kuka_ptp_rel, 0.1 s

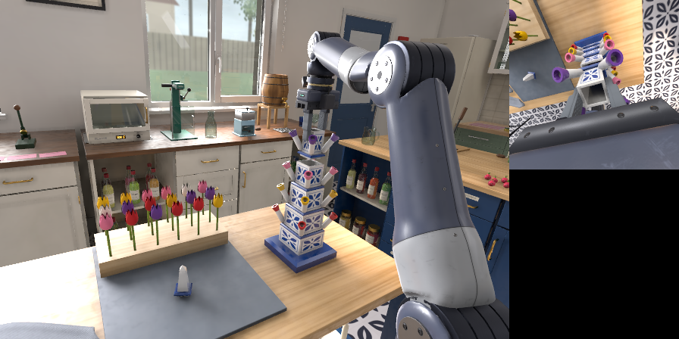R joints 26 38 38 0 104 -21, 541 -227 374, 0 1 -100, -8 -100 -1, 40. Torso joints 584. Base. Camera -6 386 553, 75 -57 -34, -59 -80 5

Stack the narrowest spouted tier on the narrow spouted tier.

PTP_REL {A1 0.00, A2 -0.17, A3 1.31, A4 0.00, A5 -1.14, A6 -0.01}
GRIP(27.7)
